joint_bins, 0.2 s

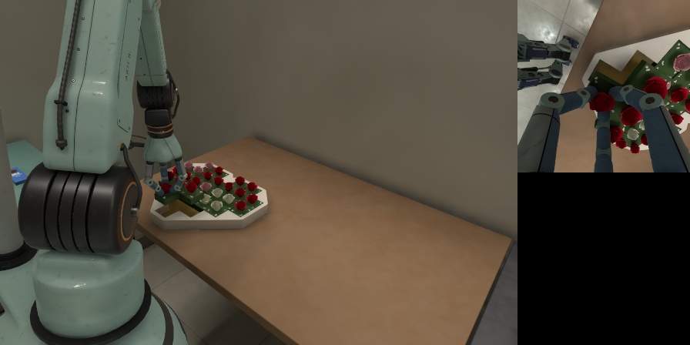R joints -42 21 124 -10 31 50, 279 264 923, -1 -1 -100, 100 1 -1, 17, tips 0 -19 146, 14 8 146, -13 7 145. Torso joints 289. Base. Camera -179 -437 1421, 67 57 -48, 66 -75 3

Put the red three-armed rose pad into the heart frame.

127 134 127 126 122 131 5 128 127 129 132 130 130 123 130 131 128 128 128 128
